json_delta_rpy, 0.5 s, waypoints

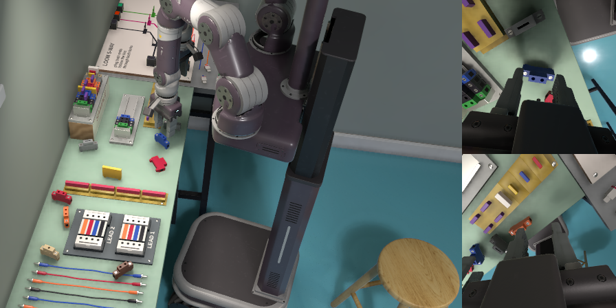R 345 -185 123, 0 0 -100, -34 -94 0, 37. L 315 20 70, 0 0 -100, -89 45 0, 45. Base. Camera -127 1296 1378, 12 -69 -72, -95 -28 11

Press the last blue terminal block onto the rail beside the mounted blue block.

{"right": {"position": {"x": 0.0, "y": -0.1, "z": -0.2}}, "left": {"position": {"x": -0.1, "y": -0.6, "z": -24.1}, "rotation": {"roll": -0.1, "pitch": 0.0, "yaw": 0.0}}, "base": {"forward": -0.1, "left": -0.1, "turn_left": 0.0}}
